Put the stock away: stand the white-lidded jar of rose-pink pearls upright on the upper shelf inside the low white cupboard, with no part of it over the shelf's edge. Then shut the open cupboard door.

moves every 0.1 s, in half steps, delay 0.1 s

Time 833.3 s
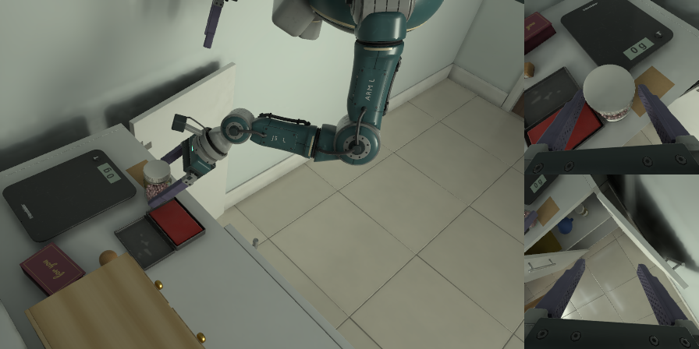C546 R487642492479595478494521598080e521597555 L466681406429570489484500599080e562631402

L500500500
L500500500500500500460
L500500498500500500460
L500500498500500500460
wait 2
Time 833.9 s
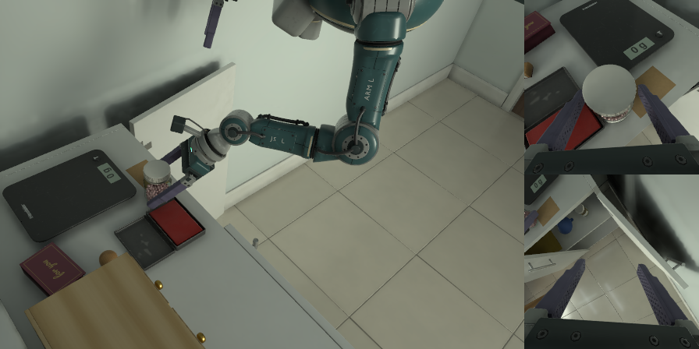C546 R487642492479595478494521598080e521597555 L466681406429570489484500599075e562630402

L500500500500500500460
L500500500500500500460
L500500500500500500490
L500500500500500500490
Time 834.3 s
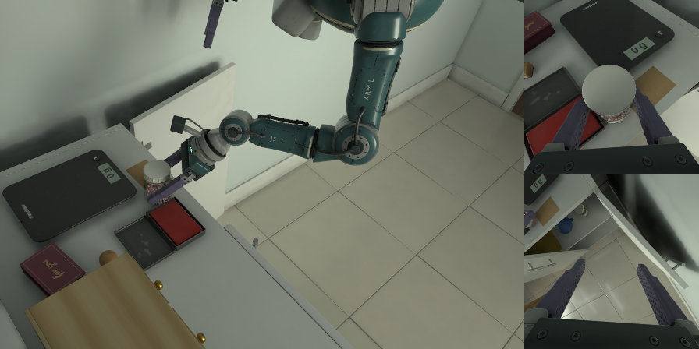C546 R487642492479595478494521598080e521597555 L466681407429570489484500599057e562630402

L500500502500500500490
hold
hold
L500500500
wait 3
L500488500
L502474502
L511460517500506500500
L526456541500512500500
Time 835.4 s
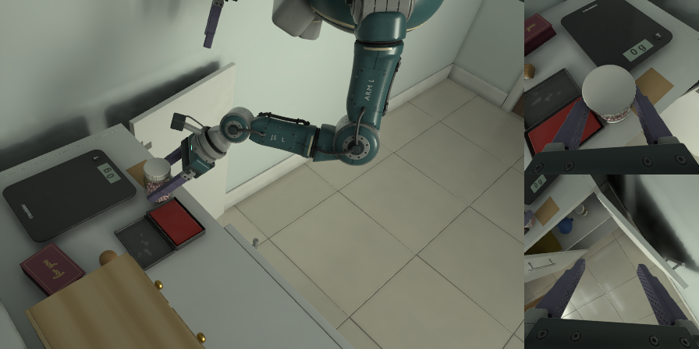C546 R487642492479595478494521598080e521597555 L466678407429570489485500599057e563630401

L546472568500520500500
L557492585500524502500e542494498
L559506591500524500500e540494500
L555508585500522500500e534494506
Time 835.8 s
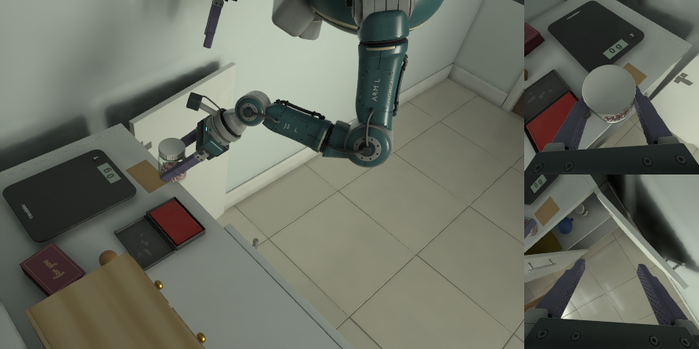C546 R487642492479595478494521598080e521597555 L475673420428569498498500600057e570629400

L540506564500518500500e527496509
L526504539502512500500
L511500517
L504500506
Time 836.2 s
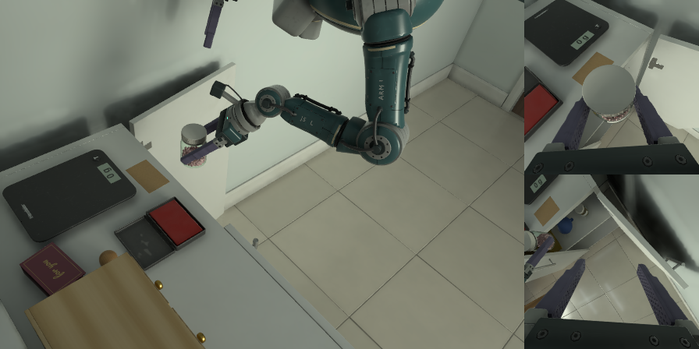C546 R487642492479595478494521598080e521597555 L482674431428569506508500600057e574628402

hold
hold
hold
R500504500 L500504500
R500514500e500514500 L500514500e500514500
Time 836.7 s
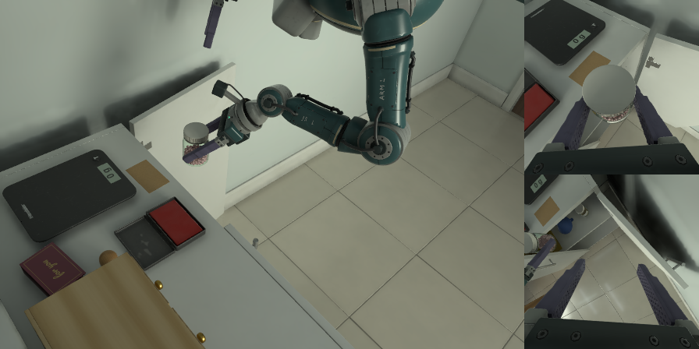C546 R487642492479595478494521598080e521597555 L483675432428570506509500600057e574628402

R500526500e500526500 L500524500e500528500
R500534500e498536500 L500532500e500538500
R500540500e500542500 L500540500e500542500
R500552500e502548500 L500552500e500546500
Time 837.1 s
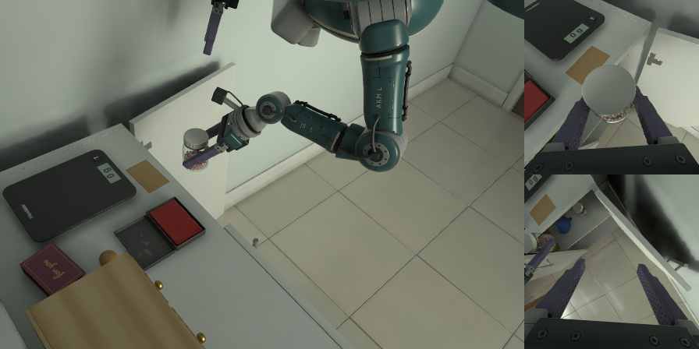C546 R487649492479595478494521598080e521603555 L482681432428570506509500600057e574635402

R500558500e502552500 L500558500e500548502
R500556500e502550500 L500554500e500548502
R500550500e500548500 L500550500e500548500
R500544500e500546500 L500546500e500546498
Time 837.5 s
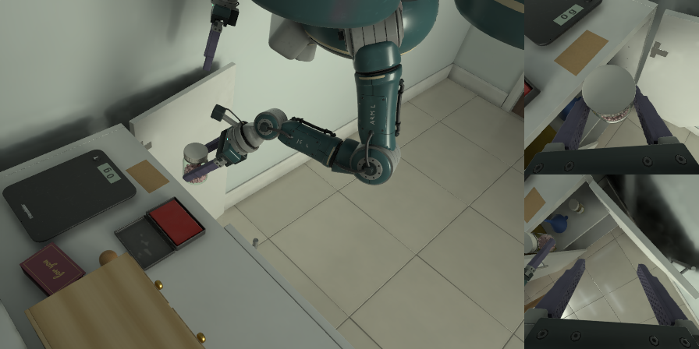C546 R487660492479595478494521598080e522613555 L482692432428569506509500600057e574644402

R500544500e500546500 L500546500e500546500
R500546500e500546500 L500546500e500546500
R500548500e500548500 L500548500e500546500
R500546500e500546500 L500544500e500546500
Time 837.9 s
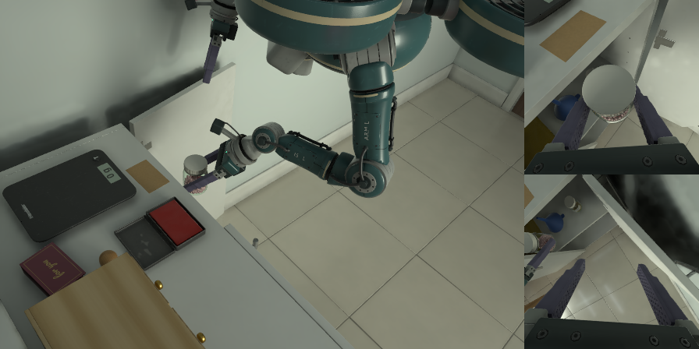C546 R487669492479595478494521598080e522622555 L483701432428570506509500600057e574653402

R500546500e500546500 L500546500e500546500
R500544500e500544500 L500542500e500546500
R500546500e500546500 L500546500e500546500
R500544500e500546500 L500544500e500546500
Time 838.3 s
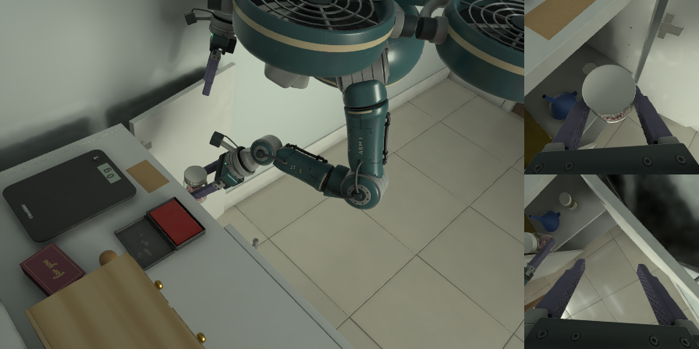C546 R487678492479595478494521598080e522631555 L482710432428570506509500600057e574663402

R500544500e500544500 L500544500e500544500
R500546500e500546500 L500546500e500544500
R500542500e500544500 L500542500e500544498
R500544500e500544500 L500544500e500546500
